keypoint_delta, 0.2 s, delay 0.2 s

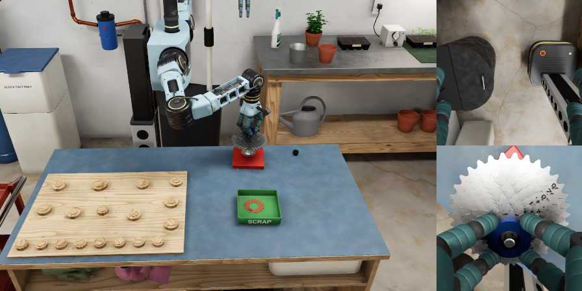R 129 876 1374, 0 100 0, -69 0 -73, 18, tips 19 -17 130, 19 17 130, -19 16 131, -19 -16 131. L 136 633 2154, 0 100 0, -1 0 -100, 112, tips 19 66 131, 19 -66 131, -19 -66 131, -19 66 131. Base. Camera 1031, 0 57 82, 100 0 0

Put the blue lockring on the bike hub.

R500501499492501511508501490t500498500i500502500m500502500r500498500 L501500499499500501499500501 B500500500
